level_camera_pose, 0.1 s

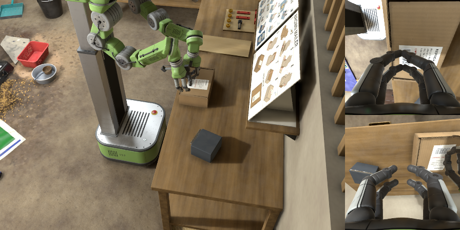R 18 1288 1286, 26 96 -6, 24 0 97, 21, tips 18 -18 147, 18 18 147, -18 18 146, -18 -18 147. L 46 1365 1448, -8 100 2, 97 9 -23, 0, tips 19 3 146, 18 -7 147, -18 -4 146, -18 6 145. Base. Camera 2286, -3 76 65, 100 4 0
R505822572526596494524500597021t500500500i500500500m500500500r500500500 L512841612492600502597509477000t500500500i500500500m500500500r500500500 B500500500

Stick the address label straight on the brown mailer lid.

R504822572527596493524500597020t500501500 L512839614491600502597509477000t500485493i500525487m500522488r500479489
